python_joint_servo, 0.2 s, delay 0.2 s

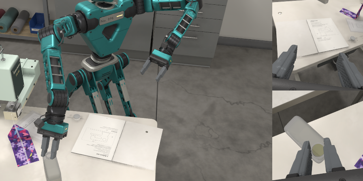R joints -59 138 5 49 -49 45 44, 562 -639 179, 27 -41 -87, -84 -55 0, 25. L joints 109 36 -118 112 -53 11 -32, 448 -37 214, 20 -84 -50, -97 -23 0, 76. Torso joints 143. Camera 1360 -998 1155, -57 54 -62, 65 76 7
right.servo_j([-1.025, 2.407, 0.094, 0.854, -0.857, 0.784, 0.774])
right.gripper.move(0.025)
left.servo_j([1.895, 0.631, -2.067, 1.954, -0.921, 0.184, -0.556])
left.gripper.move(0.076)
torso.move(0.143)

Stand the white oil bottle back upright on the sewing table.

right.servo_j([-0.981, 2.404, -0.039, 0.955, -0.886, 0.748, 1.003])
right.gripper.move(0.000)
left.servo_j([1.895, 0.632, -2.067, 1.955, -0.921, 0.184, -0.557])
